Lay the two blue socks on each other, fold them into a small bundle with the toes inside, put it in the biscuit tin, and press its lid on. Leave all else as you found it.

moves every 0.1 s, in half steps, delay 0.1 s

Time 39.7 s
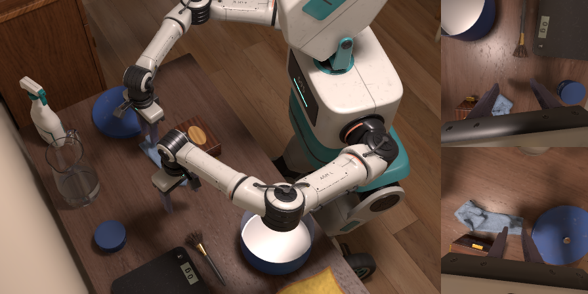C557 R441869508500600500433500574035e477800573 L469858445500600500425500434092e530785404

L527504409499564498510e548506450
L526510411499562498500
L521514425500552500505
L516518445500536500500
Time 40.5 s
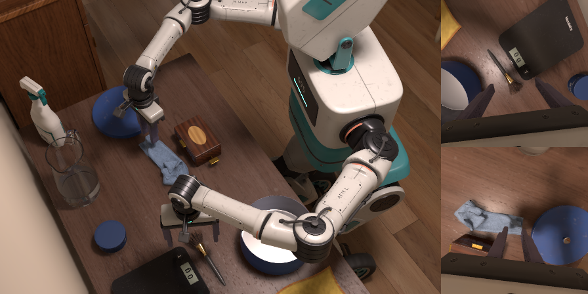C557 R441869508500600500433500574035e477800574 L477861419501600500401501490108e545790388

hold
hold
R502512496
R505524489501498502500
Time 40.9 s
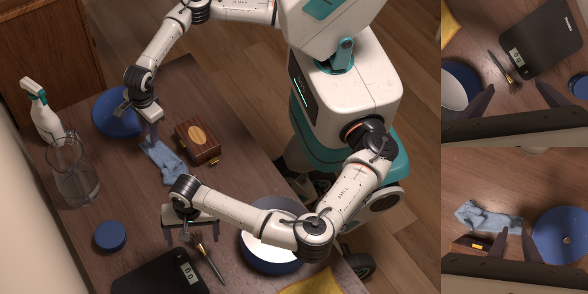C557 R441869508500600500433500574035e477800574 L477861419500600500401500490108e545790388

R506534488
R505540489
R501536494
R501528497
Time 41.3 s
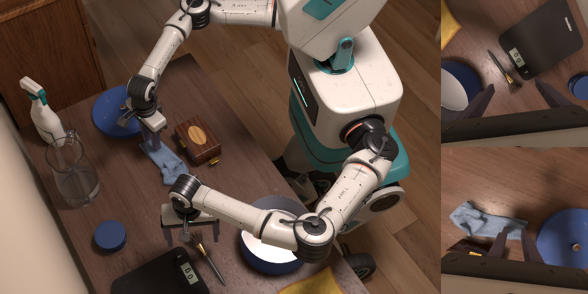C557 R442877505499600500432499574035e477804572 L477861419500600500401500490108e545790388

R500516500
R502508499500500500490
R505508497
R507506493501498497490
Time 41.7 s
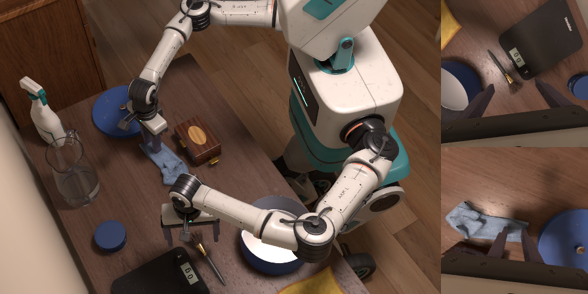C557 R442879505499600500433499574035e477805571 L477861419500600500401500490108e545790388

R510506490
R512508489499500498490
R507508493500500500490
R505508497499500498490
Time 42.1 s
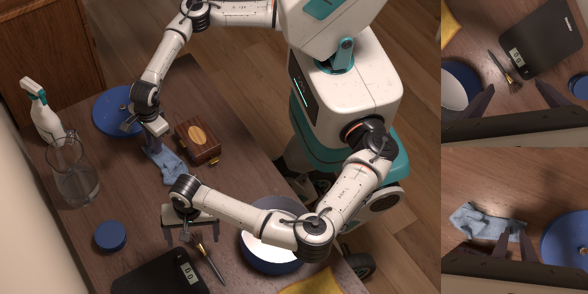C557 R443879503499600500432499574025e477805570 L477861419500600500401500490108e545790388

R503508501499500498495
R503508501501500497492
R503508501501500497492
hold
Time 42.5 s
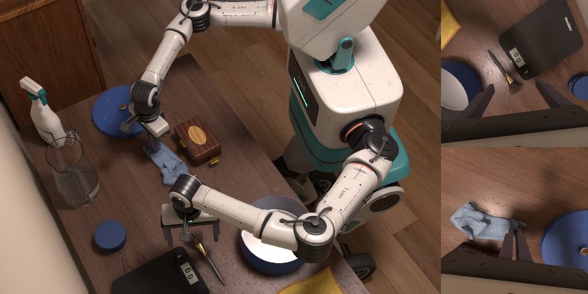C557 R443879503499600500432499574008e477805570 L477861419500600500401500490108e545790388

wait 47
R503504498
R509492492500502500500
R513474484500506500500
R519456475500510500500
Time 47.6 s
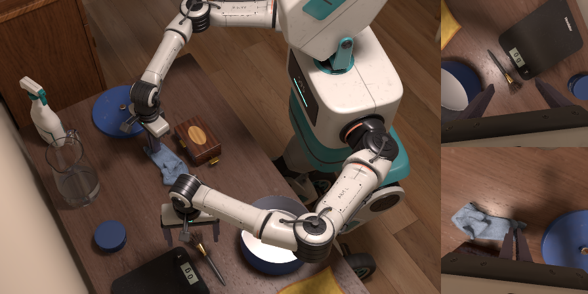C557 R444878502499600500433499574007e477805570 L477861419500600500401500490108e545790388

R522448468500514500500
R526454460500520500500
R531464454502524499500
R537474445501530497500
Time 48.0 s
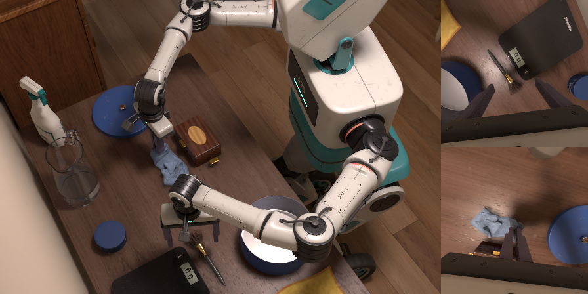C557 R449868495499600500441499581007e477800565 L477861419500600500401500490108e545790388

R538482442500532500500e505484451
R538492442500532500500e507488454
R535504444498528501500e506498457
R528520456498518501500e505508465
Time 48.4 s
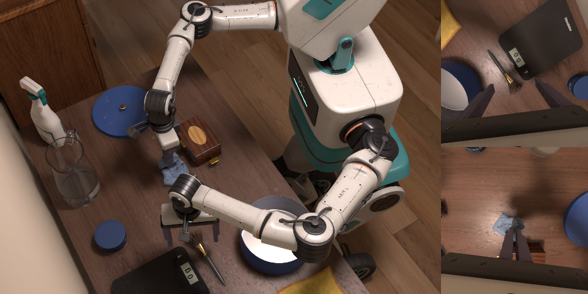C557 R457864483500600501462499593007e478797554 L477861419500600500401500490108e545790388

R522532468500510500500
R514538478
R509534484
R504520492
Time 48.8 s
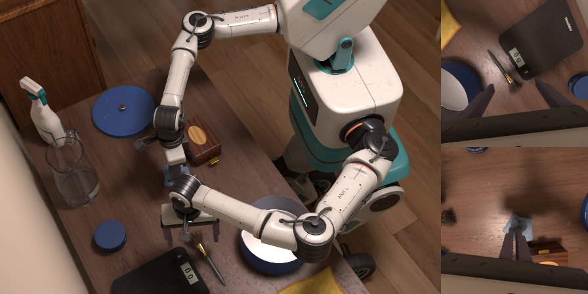C557 R462870475500600501471499596007e479800548 L477861419500600500401500490108e545790388

hold
hold
hold
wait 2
R500500500500500500513
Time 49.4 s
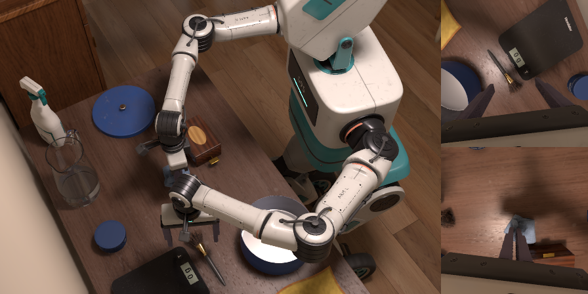C557 R463872474500600501471499596007e479801547 L477861419500600500401500490108e545790388

hold
hold
hold
R501500494500500500504
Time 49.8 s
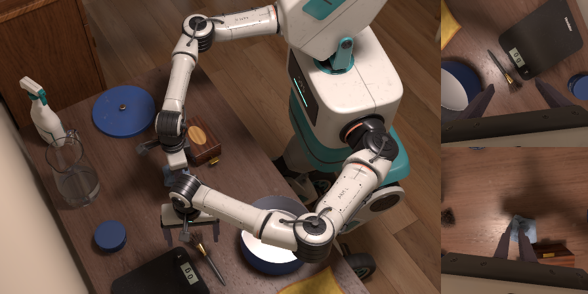C557 R463872474500600501471499596020e479801547 L477861419500600500401500490108e545790388

R507496478
R511492463500500500504
R514488454
R512480458497502499500
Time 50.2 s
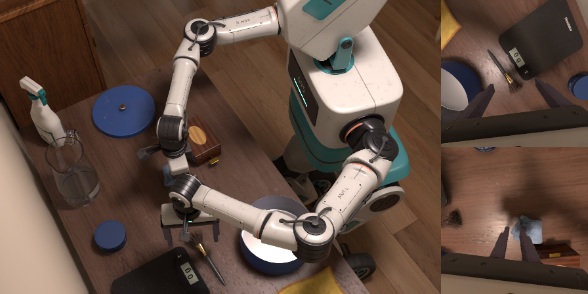C557 R465871468500600501471499596028e481801542 L477861419500600500401500490108e545790388

R503456476
R487440506500500500504 L499498506
R462450551 L495490521
R440472585500500500503 L487484545
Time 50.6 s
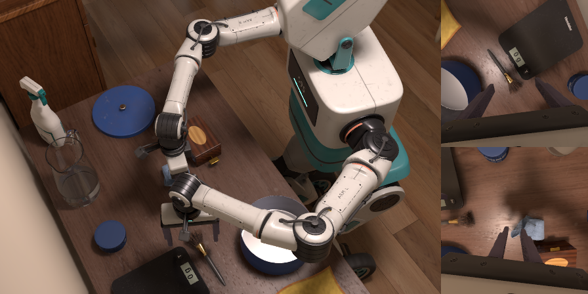C557 R464861466500600500471500596032e483797538 L476861420500600500401500490108e545790389

R431490604 L479484575
R430498607 L475486598
R429500608 L473492609e443486561
R429500608500500500505 L472498614502498499500e443488569
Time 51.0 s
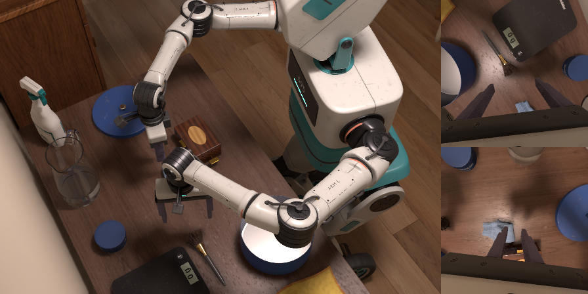C557 R448859489500600500472500596035e478795556 L472858438500600500401500490108e536788396

R429500608 L470500615
R429500605 L470502615
R428502606 L471508610501500502500
R429500605500500500504 L475512598
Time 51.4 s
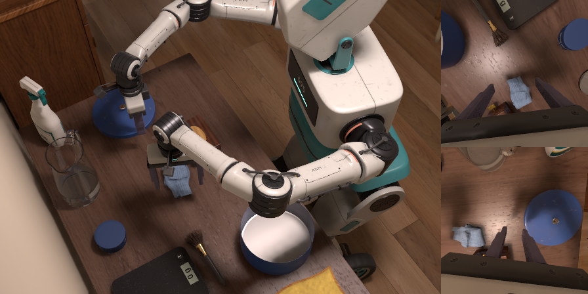C557 R432859513500600499471501596040e477796572 L465858463501600500401501489108e523786413

R432500603 L483518570
R437500592 L488518542
R453500569503500501500 L494510516
R470498545
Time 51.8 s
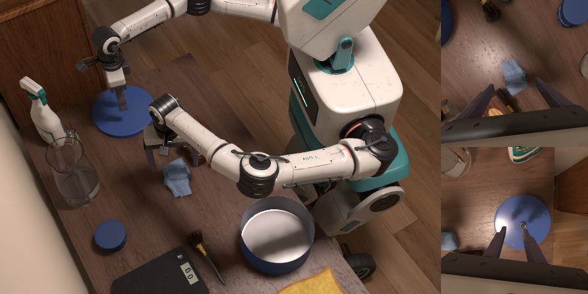C557 R418859534501600499472501596044e478797579 L462861477501600500401501489108e517789426

R485498520
hold
L498500501
hold
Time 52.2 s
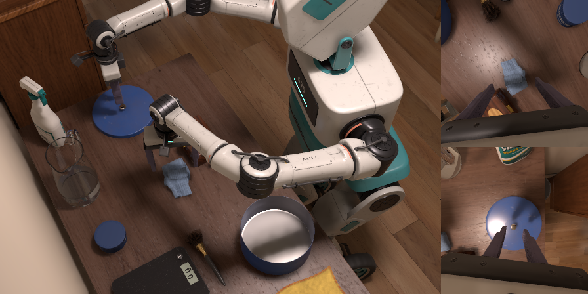C557 R415859538501600500471500596044e478797578 L462861477500600500401500489108e517789426

hold
L500514500
L501528502500500500496
L501540502
